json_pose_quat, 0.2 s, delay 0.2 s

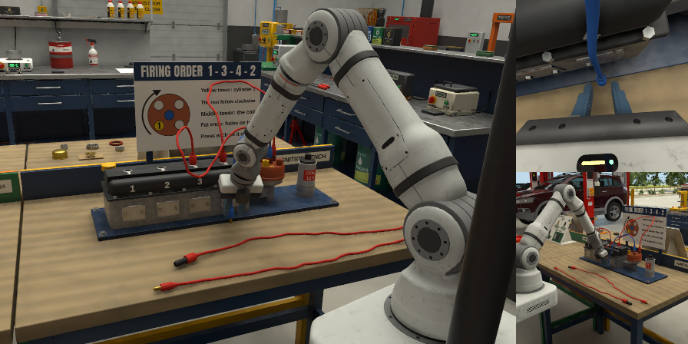R 686 8 44, 43 -7 -90, -30 -95 -7, 28. Base. Camera -302 648 559, 77 -56 -32, -58 -82 4
{"arm": {"position": [0.686, 0.008, 0.044], "rotation": [0.001, 0.962, -0.156, 0.222], "gripper": 0.028}, "base": [0.000, 0.000, 0.000]}

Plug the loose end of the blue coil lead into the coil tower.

{"arm": {"position": [0.697, 0.005, 0.038], "rotation": [0.001, 0.962, -0.156, 0.224]}}
